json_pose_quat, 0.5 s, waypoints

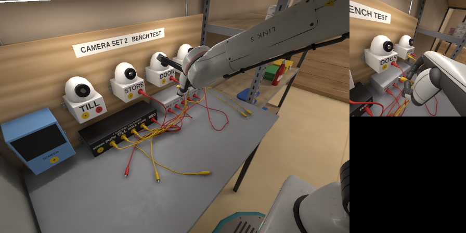R 654 -61 994, 47 -7 -88, 33 -91 25, 0, tips 25 55 155, 26 80 157, 9 64 89, -14 61 79, -31 60 72. Base. Camera 240 401 1344, 55 -55 -63, -71 -71 0
{"arm": {"position": [0.654, -0.061, 0.994], "rotation": [0.083, 0.951, 0.194, 0.228], "gripper": 0.000, "thumb": [0.025, 0.055, 0.155], "index": [0.026, 0.080, 0.157], "middle": [0.009, 0.064, 0.089], "ring": [-0.014, 0.061, 0.079], "little": [-0.031, 0.060, 0.072]}, "base": [0.000, 0.000, 0.000]}

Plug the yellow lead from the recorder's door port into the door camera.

{"arm": {"position": [0.704, -0.059, 0.982], "rotation": [0.098, 0.966, 0.025, 0.237], "thumb": [0.028, 0.080, 0.139], "index": [0.031, 0.056, 0.140], "middle": [0.009, 0.065, 0.088], "ring": [-0.014, 0.061, 0.078]}}
